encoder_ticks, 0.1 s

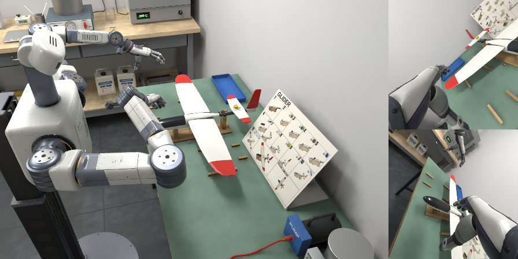R joints 91 13 -80 125 55 -71 37, 384 135 235, 34 7 -94, 26 95 17, 96, tips 15 -10 123, 21 105 125, 4 105 125, -13 105 122, -28 102 104. L joints 57 123 -66 112 123 -30 -24, 388 567 226, 24 0 -97, -97 6 -24, 96, tips 15 28 114, 21 -121 114, 4 -122 116, -12 -122 112, -28 -118 92. Torso joints 706. Base. Camera 373 -933 1000, 13 77 -62, 99 -16 -1
3087,2197,1143,3467,2674,1239,2472,96,15,-10,123,21,105,125,4,105,125,-13,105,122,-28,102,104,2693,3450,1294,3321,3442,1709,1772,96,15,28,114,21,-121,114,4,-122,116,-12,-122,112,-28,-118,92,706,0,0,2048

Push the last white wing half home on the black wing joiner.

done
